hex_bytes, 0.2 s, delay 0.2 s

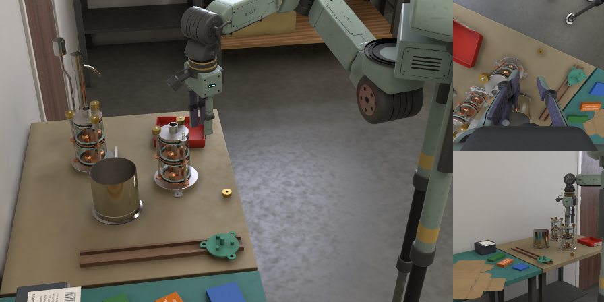R -55 823 1309, -1 100 0, 50 1 -86, 34. Base. Camera 1026, 0 57 82, 100 0 0

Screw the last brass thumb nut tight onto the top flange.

84D8BD9E17F47E93ADB86800800800
